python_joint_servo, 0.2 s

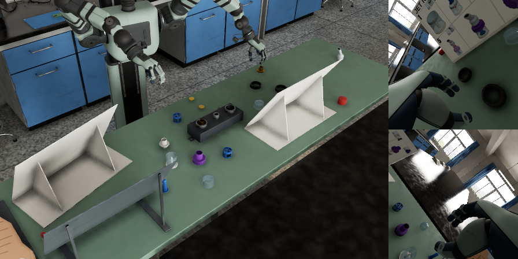R joints 149 22 35 96 18 -4 -30, 617 -99 311, 33 13 -94, 87 35 35, 38, tips 13 14 104, 20 65 105, 5 64 105, -9 34 56. L joints 142 12 -62 117 -35 8 -3, 385 533 128, 1 -1 -100, -80 -60 0, 39, tips 13 -13 104, 20 -65 105, 6 -66 105, -9 -34 56. Torso joints 669. Base. Camera 1812 -560 1097, -69 36 -62, 46 89 0
right.servo_j([2.601, 0.380, 0.602, 1.683, 0.317, -0.061, -0.524])
right.gripper.move(0.038)
right.move_thumb(0.013, 0.014, 0.104)
right.move_index(0.020, 0.065, 0.105)
right.move_middle(0.005, 0.064, 0.105)
right.move_ring(-0.009, 0.034, 0.056)
left.servo_j([2.477, 0.202, -1.076, 2.039, -0.619, 0.132, -0.053])
left.gripper.move(0.039)
left.move_thumb(0.013, -0.013, 0.104)
left.move_index(0.020, -0.065, 0.105)
left.move_middle(0.006, -0.066, 0.105)
left.move_ring(-0.009, -0.034, 0.056)
torso.move(0.669)
base.move(0.000, 0.000, 0.000)

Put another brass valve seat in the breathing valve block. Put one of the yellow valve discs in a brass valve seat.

right.servo_j([2.600, 0.382, 0.601, 1.682, 0.315, -0.062, -0.526])
left.servo_j([2.476, 0.199, -1.075, 2.040, -0.617, 0.132, -0.051])
left.gripper.move(0.040)
left.move_thumb(0.013, -0.014, 0.104)
left.move_index(0.020, -0.064, 0.105)
base.move(-0.023, 0.038, 0.002)
